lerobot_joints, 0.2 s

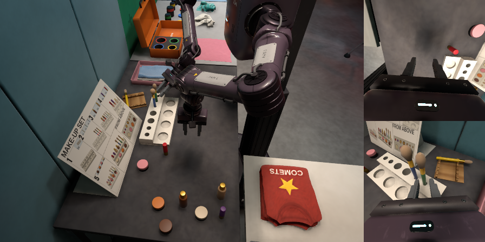R joints 56 46 -124 109 37 -40 -115, 445 -80 92, 74 34 -57, 41 -91 0, 26. L joints 98 67 -123 127 -67 -14 42, 333 265 161, 0 0 -100, 97 -26 0, 44. Torso joints 832. Base. Camera 442 918 963, -7 -67 -74, -99 14 -3
{"right_j1.pos": 55.7, "right_j2.pos": 46.0, "right_j3.pos": -123.8, "right_j4.pos": 109.4, "right_j5.pos": 37.4, "right_j6.pos": -40.2, "right_j7.pos": -114.9, "right_grip.pos": 23, "left_j1.pos": 97.5, "left_j2.pos": 67.1, "left_j3.pos": -123.4, "left_j4.pos": 127.1, "left_j5.pos": -66.6, "left_j6.pos": -13.6, "left_j7.pos": 41.5, "left_grip.pos": 40, "t1.pos": 831.9, "forward.pos": 0.0, "left.pos": 0.0, "turn_left.pos": 0.0}

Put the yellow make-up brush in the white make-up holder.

{"right_j1.pos": 55.9, "right_j2.pos": 49.9, "right_j3.pos": -122.1, "right_j4.pos": 113.3, "right_j5.pos": 34.2, "right_j6.pos": -40.8, "right_j7.pos": -112.2, "right_grip.pos": 23, "left_j1.pos": 97.6, "left_j2.pos": 67.0, "left_j3.pos": -123.4, "left_j4.pos": 127.0, "left_j5.pos": -66.6, "left_j6.pos": -13.5, "left_j7.pos": 41.5, "left_grip.pos": 40, "t1.pos": 831.1, "forward.pos": -0.1, "left.pos": 0.1, "turn_left.pos": 0.0}
